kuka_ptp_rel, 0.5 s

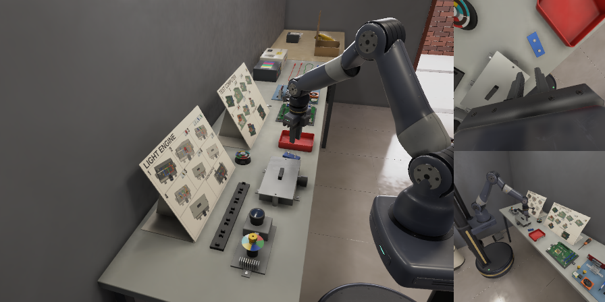R joints 51 47 77 -4 54 -7, 379 -413 130, -1 -8 -100, -66 -74 7, 25. Torso joints 536. Base. Camera 508 721 771, 11 -84 -53, -99 -11 -2

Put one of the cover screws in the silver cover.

PTP_REL {A1 4.89, A2 10.35, A3 -8.36, A4 4.19, A5 0.92, A6 -19.98}
GRIP(21.6)
